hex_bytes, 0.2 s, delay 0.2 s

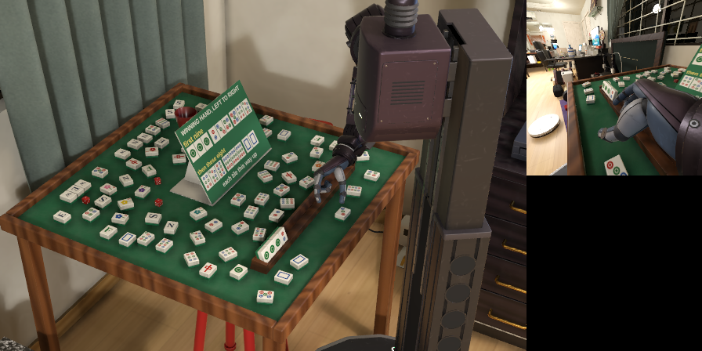R 165 1283 1748, 4 67 -74, -94 -21 -25, 32, tips 12 9 105, 12 70 106, 6 36 63, -8 34 55, -18 33 50. Base. Camera 1367, 0 57 82, 100 0 0

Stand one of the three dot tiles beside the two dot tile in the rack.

77775F78E6856ECA9F99F800800800800800800800800800800800800800800800800800800
